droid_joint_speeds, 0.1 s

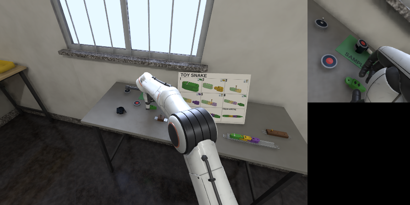R joints -40 49 60 -42 49 36, 724 484 39, 0 0 -100, 99 13 0, 20, tips 24 37 155, 24 96 156, 9 61 106, -14 57 94, -30 55 85. Torso joints 360. Base. Camera 22 189 677, 73 28 -63, 36 -93 0

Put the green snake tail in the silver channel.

[0.00, 0.00, 0.00, 0.00, 0.00, 0.00, 0.85, 0.000, 0.000, 0.000, 0.000, 0.000, 0.000, 0.000, 0.000, 0.000, 0.000, 0.000, 0.000, 0.000, 0.000, 0.000, 0.000, 0.000, 0.000, 0.00]
